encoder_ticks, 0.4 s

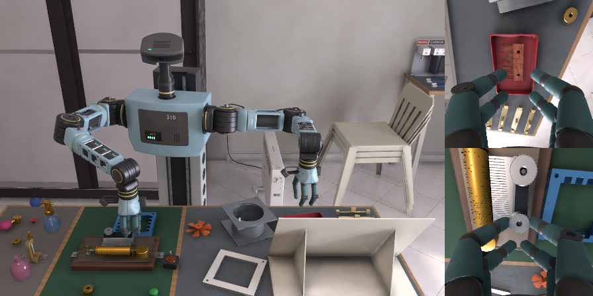R joints 100 11 -106 78 -77 79 50, 497 0 879, 0 0 -100, -97 -24 0, 22, tips 19 -18 131, 19 20 131, -19 9 128, -19 -11 128. L joints 102 116 -92 111 88 -100 16, 275 551 920, 0 0 -100, -94 -35 0, 31, tips 19 23 131, 19 -24 131, -19 -23 131, -19 23 131. Torso joints 624. Base. Camera 1536 478 1733, -88 -15 -45, -17 99 0
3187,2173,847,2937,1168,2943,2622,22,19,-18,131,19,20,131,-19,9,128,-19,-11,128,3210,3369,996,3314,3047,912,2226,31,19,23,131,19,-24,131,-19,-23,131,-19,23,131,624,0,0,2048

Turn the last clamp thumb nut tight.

3202,2150,813,2878,1206,2932,3230,8,19,-13,130,19,12,129,-19,10,128,-19,-12,129,3210,3369,996,3313,3048,912,2225,31,19,23,131,19,-23,131,-19,-23,131,-19,23,131,624,0,0,2048
